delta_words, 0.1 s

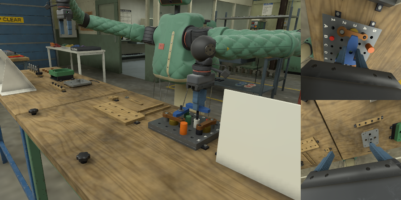R -487 19 1320, 0 100 0, -64 0 77, 110. L 183 268 764, 0 100 0, -73 0 -68, 28. Base. Camera 382, 0 31 95, 100 -1 0

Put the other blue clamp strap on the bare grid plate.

R right 0 tipaway 0 L down 2 near 1 close 28 B500500500
